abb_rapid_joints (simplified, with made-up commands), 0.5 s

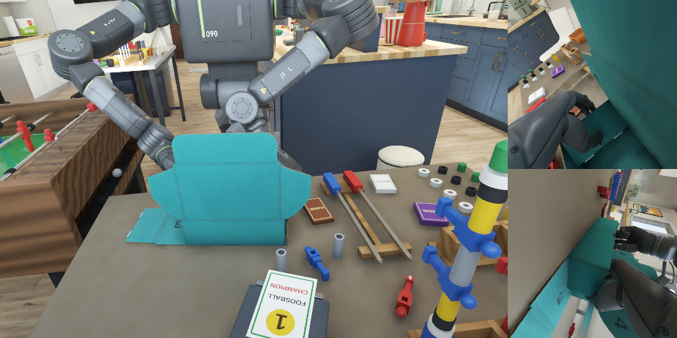R joints 74 26 -124 89 -46 -31 62, 537 -24 50, 88 7 -47, -7 100 1, 0, tips 16 43 123, 27 54 126, 4 36 115, -10 43 56, -22 41 51. L joints 86 20 -120 83 64 -81 160, 522 174 58, 20 -13 -97, -13 -99 10, 35, tips 15 -23 124, 24 -74 125, 6 -72 124, -10 -41 62, -21 -39 57. Torso joints 330. Base. Camera 1056 201 450, -87 -12 -48, -11 99 -5
T_ROB_R: MoveAbsJ [74.2,26.4,-123.8,88.9,-46.4,-31.1,61.6], v10, fine, tool0;
T_ROB_R: g_MoveTo 0.0;
T_ROB_R: Set_thumb [16.2,42.7,123.3];
T_ROB_R: Set_index [27.5,54.0,126.3];
T_ROB_R: Set_middle [3.8,35.5,115.1];
T_ROB_R: Set_ring [-10.1,43.2,55.6];
T_ROB_R: Set_little [-21.9,41.4,50.7];
T_ROB_L: MoveAbsJ [86.3,20.4,-119.9,83.2,63.5,-81.2,160.4], v10, fine, tool0;
T_ROB_L: g_MoveTo 34.9;
T_ROB_L: Set_thumb [15.2,-22.9,123.6];
T_ROB_L: Set_index [23.6,-73.6,125.1];
T_ROB_L: Set_middle [5.9,-72.0,124.4];
T_ROB_L: Set_ring [-10.3,-40.6,62.2];
T_ROB_L: Set_little [-21.0,-39.2,56.6];
Set_torso [330.2];
Set_base [0.0,0.0,0.0];

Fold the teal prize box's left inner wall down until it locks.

T_ROB_R: MoveAbsJ [73.6,25.8,-124.1,87.7,-46.6,-30.4,61.8], v20, fine, tool0;
T_ROB_R: Set_thumb [20.0,73.3,106.3];
T_ROB_R: Set_index [18.3,33.9,116.6];
T_ROB_R: Set_middle [4.7,38.3,117.3];
T_ROB_R: Set_ring [-10.0,42.8,55.6];
T_ROB_R: Set_little [-21.2,40.6,51.4];
T_ROB_L: MoveAbsJ [83.0,14.3,-120.0,75.8,62.5,-89.6,162.6], v60, fine, tool0;
T_ROB_L: g_MoveTo 24.7;
T_ROB_L: Set_thumb [15.4,-28.8,122.7];
T_ROB_L: Set_index [23.7,-67.2,124.2];
T_ROB_L: Set_middle [5.8,-69.0,124.3];
T_ROB_L: Set_ring [-10.5,-41.0,62.0];
T_ROB_L: Set_little [-20.5,-39.1,56.6];
